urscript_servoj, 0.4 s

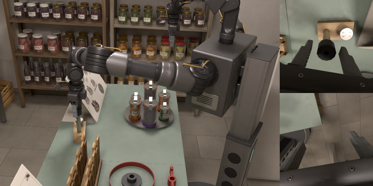R joints 132 45 -130 103 -77 26 -70, 501 -389 301, -1 0 -100, 51 -86 0, 92. L joints 109 40 -125 83 -70 17 -24, 578 397 169, 0 0 -100, 41 -91 0, 56. Torso joints 731. Base. Camera -313 1303 993, 45 -74 -50, -84 -54 4
servoj([2.3111, 0.7832, -2.2607, 1.8008, -1.3410, 0.4613, -1.2185]) # right
rq_move(41) # right
servoj([1.9046, 0.7009, -2.1758, 1.4545, -1.2173, 0.2919, -0.4178]) # left
rq_move(124) # left
set_torso([0.731])
set_base([0.000, 0.000, 0.0000])

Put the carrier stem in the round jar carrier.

servoj([2.3093, 0.7843, -2.2610, 1.8021, -1.3394, 0.4591, -1.2175]) # right
servoj([1.9031, 0.6971, -2.1980, 1.4614, -1.1889, 0.2904, -0.4039]) # left
set_torso([0.732])
set_base([0.000, 0.000, -0.0005])
